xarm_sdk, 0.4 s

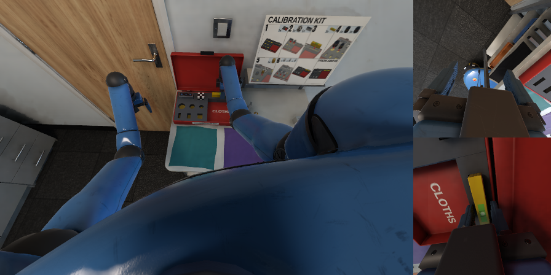R 625 -349 56, 0 0 -100, 91 -40 0, 34. L 632 148 116, 0 0 -100, 0 -100 0, 94. Base. Head -22 66. Camera 86 -22 775, 38 -15 -91, -37 -93 0
right.set_servo_cartesian([624.5, -348.7, 56.2, 179.8, -0.2, 66.1])
right.set_gripper_position(310)
left.set_servo_cartesian([631.6, 147.5, 115.7, 180.0, 0.0, 0.0])
left.set_gripper_position(850)
base.move(0.0, 0.0, 0.0)
head.move(-22.0, 66.0)

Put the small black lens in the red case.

right.set_servo_cartesian([623.7, -349.4, 78.9, 179.7, -0.2, 66.1])
right.set_gripper_position(455)
left.set_servo_cartesian([631.6, 147.4, 115.8, 180.0, 0.0, 0.0])
base.move(-0.1, -0.1, 0.0)
